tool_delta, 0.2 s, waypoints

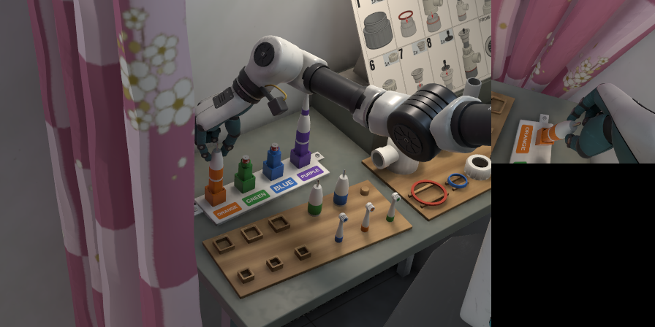R -22 1003 1165, -3 100 0, -98 -3 -22, 7, tips 8 30 124, 17 59 126, 7 45 69, -10 41 62, -22 41 56. Base. Camera 1930, 2 66 75, 100 -4 0

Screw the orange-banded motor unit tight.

R501499501500500500506t510495500i498507500m500500499r500500500l500500499 B500500500
